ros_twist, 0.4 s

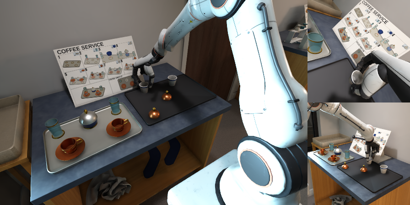R 739 -25 857, 0 0 -100, 87 49 0, 48, tips 21 29 176, 34 98 178, 9 99 178, -14 57 91, -30 56 82. Base. Camera 20 311 1348, 69 -38 -62, -50 -87 -2

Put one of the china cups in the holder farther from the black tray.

twist: {linear: {x: -0.075, y: 0.053, z: 0.103}, angular: {x: -0.01, y: -0.01, z: -0.10}}
gripper: {position: 0.033}
thumb: {thumb_x: 0.000, thumb_y: 0.000, thumb_z: 0.000}
index: {index_x: 0.001, index_y: -0.002, index_z: -0.001}
middle: {middle_x: 0.000, middle_y: 0.000, middle_z: 0.000}
ring: {ring_x: 0.000, ring_y: 0.003, ring_z: -0.012}
little: {little_x: -0.002, little_y: 0.005, little_z: -0.009}
cmd_vel: {linear: {x: 0.000, y: 0.000}, angular: {z: 0.000}}
